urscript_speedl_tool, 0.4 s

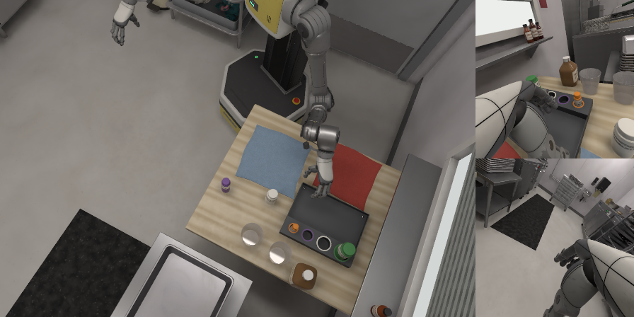R -435 1367 1140, 0 100 0, -61 0 -79, 104, tips 9 -10 133, 25 112 135, 6 113 135, -11 113 131. L 356 1424 445, -32 93 -18, -35 6 93, 74, tips 11 -6 134, 25 -96 135, 7 -96 136, -11 -96 131. Base. Camera 1578, 4 93 37, 100 -4 0

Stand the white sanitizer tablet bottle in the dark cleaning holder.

speedl(in_tool([0.000, 0.000, 0.000, 0.00, 0.00, 0.00]), a=5) # right
rq_move(0) # right
set_thumb([0.000, 0.000, 0.000]) # right
set_index([0.000, 0.000, 0.000]) # right
set_middle([0.000, 0.000, 0.000]) # right
set_ring([0.000, 0.000, 0.000]) # right
speedl(in_tool([0.226, 0.046, 0.087, -0.01, -0.61, 0.21]), a=5) # left
rq_move(72) # left
set_thumb([0.000, 0.000, 0.000]) # left
set_index([0.000, 0.000, 0.000]) # left
set_middle([0.000, 0.000, 0.000]) # left
set_ring([0.000, 0.000, 0.000]) # left
set_base([0.000, 0.000, 0.000])
